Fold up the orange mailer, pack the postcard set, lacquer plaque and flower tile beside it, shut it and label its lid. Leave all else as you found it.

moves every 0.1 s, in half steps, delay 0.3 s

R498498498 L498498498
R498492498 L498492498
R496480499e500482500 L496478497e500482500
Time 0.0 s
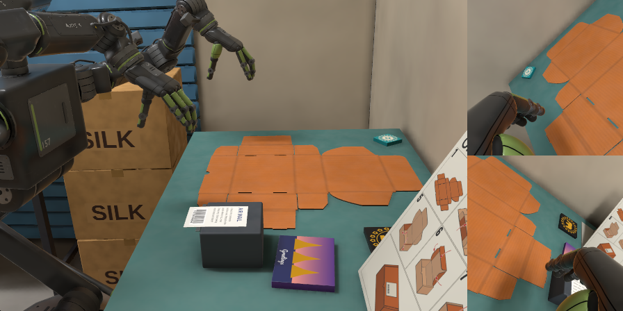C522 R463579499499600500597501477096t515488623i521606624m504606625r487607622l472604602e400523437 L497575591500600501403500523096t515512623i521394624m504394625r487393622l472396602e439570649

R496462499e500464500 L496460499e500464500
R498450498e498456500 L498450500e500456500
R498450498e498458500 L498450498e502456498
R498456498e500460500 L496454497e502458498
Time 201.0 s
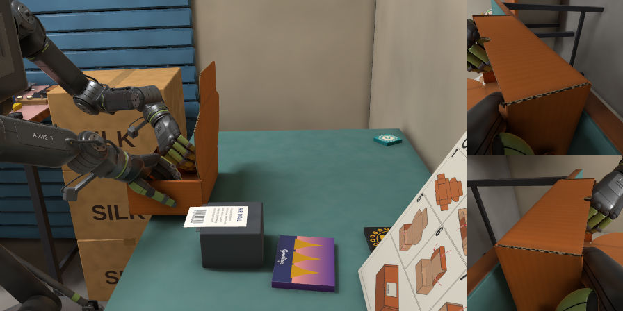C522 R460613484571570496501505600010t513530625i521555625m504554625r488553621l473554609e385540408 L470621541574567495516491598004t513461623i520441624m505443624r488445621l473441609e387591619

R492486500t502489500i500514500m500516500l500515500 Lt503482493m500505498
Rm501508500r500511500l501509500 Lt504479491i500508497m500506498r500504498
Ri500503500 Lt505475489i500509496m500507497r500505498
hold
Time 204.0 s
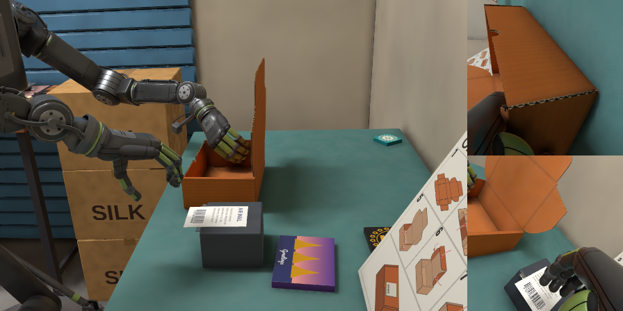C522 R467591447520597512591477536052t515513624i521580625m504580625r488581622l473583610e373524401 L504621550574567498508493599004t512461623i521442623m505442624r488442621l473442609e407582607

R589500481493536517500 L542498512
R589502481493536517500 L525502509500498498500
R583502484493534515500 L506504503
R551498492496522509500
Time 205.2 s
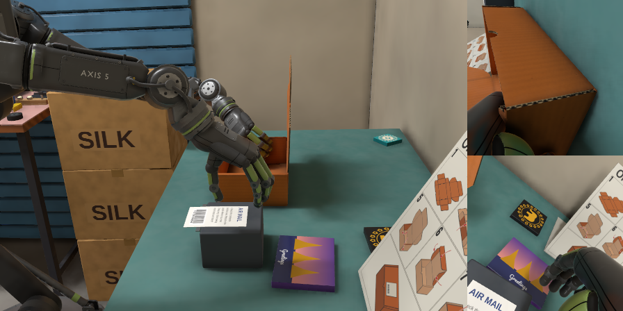C522 R500593438500600500600500490052t515513624i521580625m504580625r488581622l473583610e403525423 L516621553574567497511493599004t512461623i521441624m504442624r488444621l473442609e415576599

L495512505
L495518505
L495524505
L495528505i500500499
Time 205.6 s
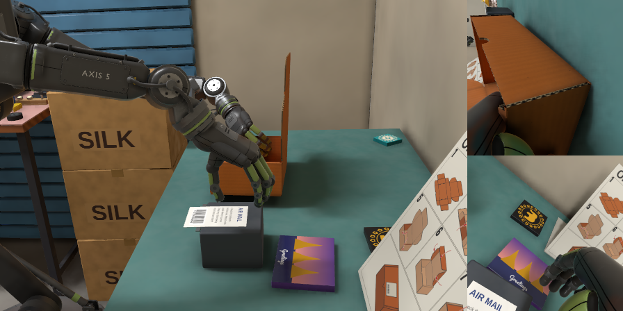C522 R500593439500600500600500490052t515513624i521580625m504580625r488581622l473583610e403525424 L516621553575566491517493598014t512466624i521437624m504437624r488438621l473438609e415575599

L495530505
Lt500500499
hold
L495526503i500501500
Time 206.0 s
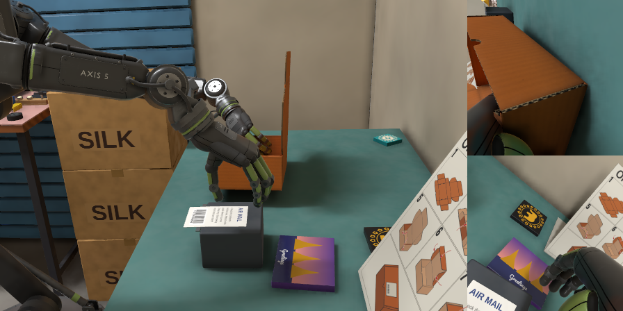C522 R500592439500600500600500490052t515513624i521580625m504580625r488581622l473583610e404525424 L516622554574567491517494598015t512467624i521436623m504437625r488437621l473437609e416575597

Lt503502501i500495502m500499501l500499500
Lt504498500i500497501
Lt503493499i500500501m500501500
Lt501504501i500503501m500499500r500497501l500496500
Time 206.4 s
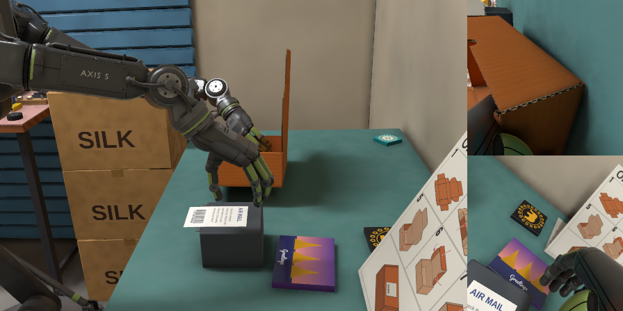C522 R500593439500600500600500490052t515513624i521580625m504580625r488581622l473583610e404525424 L516623554573568492517494598016t512467623i521436623m504437625r488437621l473437609e417574597

R497498504500496498500t500505500i500495500m500495500r499495500l500497500 Lt500513502i500497501m500494500r500492501l500491500
R486492522502474492500 L496516497499506494500t500515502r500493500
R473488542503452484500t500501500i499500500m499500500l500495500e465502461 L497508495499512496500t500511501
R468486549506442481500t500508500i500497500m500499500r500498500 L495498493t500506500
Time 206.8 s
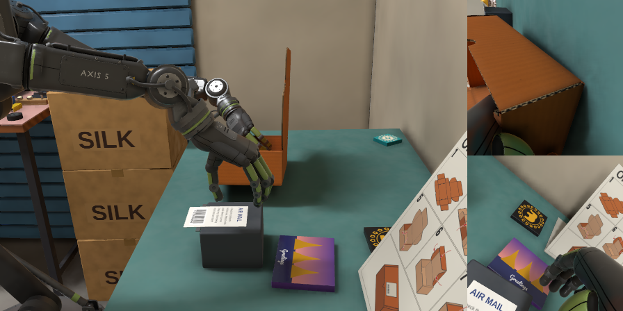C522 R500592439500600500600500492050t515514624i521579625m504579625r488580622l473582610e403525424 L516623554573568491517494598022t515471624i521434626m504434625r488434622l473432609e417574597

R468486549506438481500t500502500i500499500 L495492495
R468484551506438481500t500506500i500496500m500497500 L496488497t500500499
R467484553504440480500t500498500i500501500m500499500 L494484499t500498500
R474492558496444477500i500501500 L494480499i500502500r500503500l500504500
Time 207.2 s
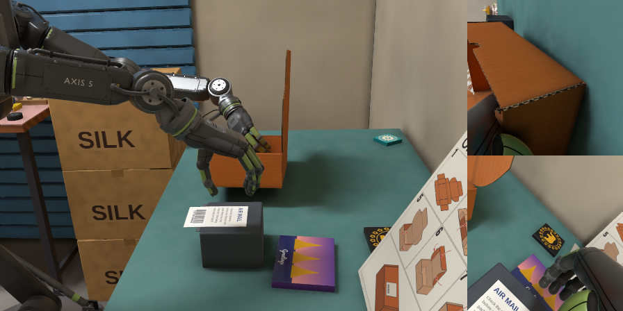C522 R495590448512599506594487531040t515521624i521575625m504576625r487576622l473578610e395528415 L516622552573568488522494597037t515482625i521429626m504430625r488430621l473428609e417573597

R485500564487448475500 L496482499t500492499i500505499m500502499r500506500l499506500
R496510573475452473500e517516518 L498488500t500490498i500506498
R503518578467458469500e528508526 L498494502t500492499i500504499l500503500
R505522578464460466500e529508528 Lt500496499r500502500
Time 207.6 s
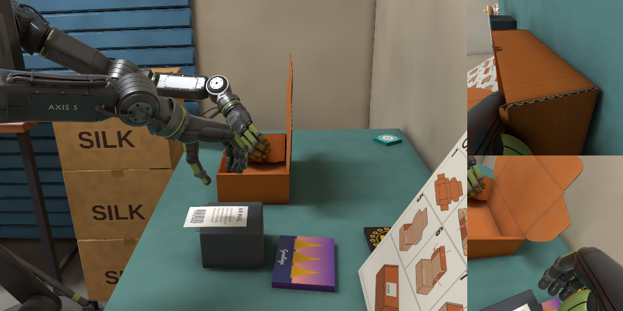C522 R491589459523597511573476564041t515519624i521575625m504575625r487576622l473578610e393537413 L516619552573567487522494597037t515482625i521429626m504430625r488431621l473430609e417574598

R505524578464460464500e529510530 Li500502500l500501500
R503524578464460466500e532510535 Lt499499500i500502500l500501500
R503522576464460466500e532508537
R506524575464460466500e533512541 Lt499498500m500501501l500501500
